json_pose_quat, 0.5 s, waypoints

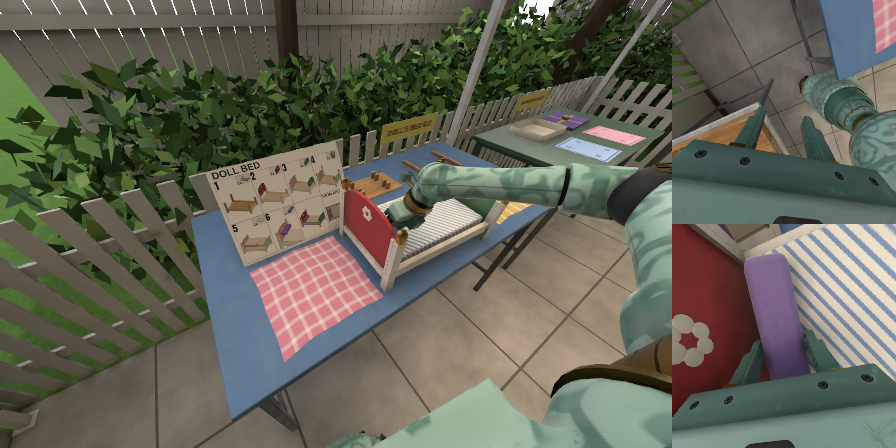R 516 -350 925, 32 21 -92, 11 -98 -19, 57. L 338 333 1102, -1 1 -100, -48 -88 0, 50. Base. Head -22 43. Camera 142 -31 1381, 68 -27 -68, -37 -93 0
{"right": {"position": [0.516, -0.350, 0.925], "rotation": [0.101, -0.980, -0.039, -0.166], "gripper": 0.057}, "left": {"position": [0.338, 0.333, 1.102], "rotation": [0.002, -0.969, 0.245, 0.004], "gripper": 0.050}, "base": [0.000, 0.000, 0.000], "head": [-0.382, 0.748]}

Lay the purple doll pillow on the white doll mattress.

{"right": {"position": [0.516, -0.349, 0.927], "rotation": [0.099, -0.980, -0.039, -0.167], "gripper": 0.072}, "left": {"position": [0.364, 0.300, 1.078], "rotation": [-0.008, -0.957, 0.292, -0.008], "gripper": 0.047}, "head": [-0.384, 0.747]}
